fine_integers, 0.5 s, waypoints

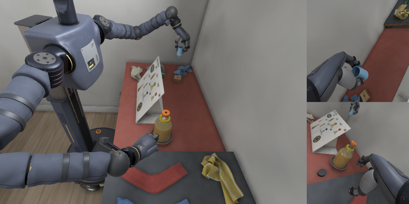R 461 -282 963, 16 32 -93, 48 80 36, 73, tips 15 3 124, 24 90 126, 6 91 125, -10 40 66, -21 40 59. L 542 366 1125, 0 0 -100, -96 29 0, 27, tips 15 -24 124, 24 -66 125, 6 -66 125, -10 -43 56, -22 -42 51. Base. Camera 497 -637 1572, -7 72 -69, 98 17 8
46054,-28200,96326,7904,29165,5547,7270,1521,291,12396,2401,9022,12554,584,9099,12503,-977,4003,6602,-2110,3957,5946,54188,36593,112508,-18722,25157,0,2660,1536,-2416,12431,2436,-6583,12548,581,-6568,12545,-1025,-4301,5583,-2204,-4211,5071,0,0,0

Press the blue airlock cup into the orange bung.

47487,-26259,93247,5876,29271,6502,7260,1522,271,12398,2398,9041,12552,579,9153,12498,-982,4003,6599,-2177,3963,5905,52782,17433,113238,-18239,25595,-4,1260,1836,-5784,11173,2111,-4609,11852,560,-4803,11809,-1060,-4249,5559,-2164,-4211,5061,0,1,2
